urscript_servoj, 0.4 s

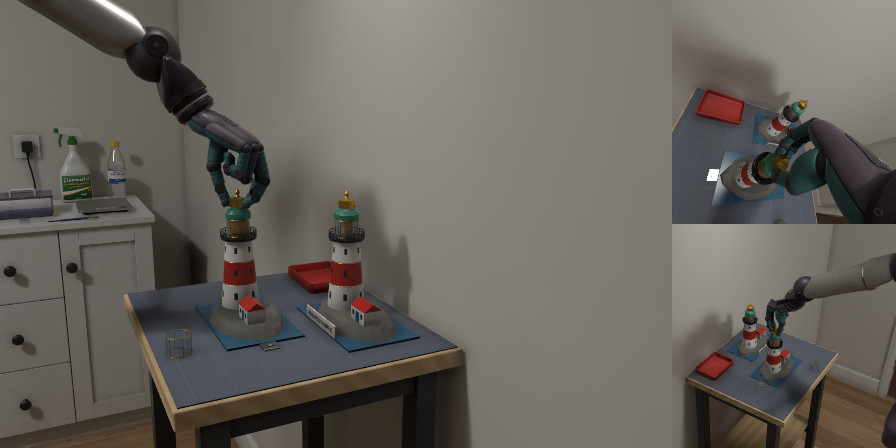R joints -28 28 -27 97 -4 24 28, 613 39 189, -1 0 -100, 96 -30 -1, 17, tips 16 30 125, 23 61 125, 6 61 125, -10 41 57, -21 40 51. Torso joints 660. Base. Camera 469 -853 346, 31 92 -22, 95 -32 1
servoj([-0.4929, 0.4935, -0.4776, 1.7003, -0.0756, 0.4104, 0.4918])
rq_move(210)
set_thumb([0.016, 0.030, 0.125])
set_index([0.023, 0.061, 0.125])
set_middle([0.006, 0.061, 0.125])
set_ring([-0.010, 0.041, 0.057])
set_little([-0.021, 0.040, 0.051])
set_torso([0.660])
set_base([0.000, 0.000, 0.0000])

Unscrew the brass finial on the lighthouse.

servoj([0.1661, 0.4712, 0.1700, 1.6831, 0.3844, 0.4135, -0.6964])
rq_move(250)
set_thumb([0.015, 0.044, 0.121])
set_index([0.022, 0.056, 0.124])
set_middle([0.006, 0.055, 0.123])
set_ring([-0.010, 0.042, 0.056])
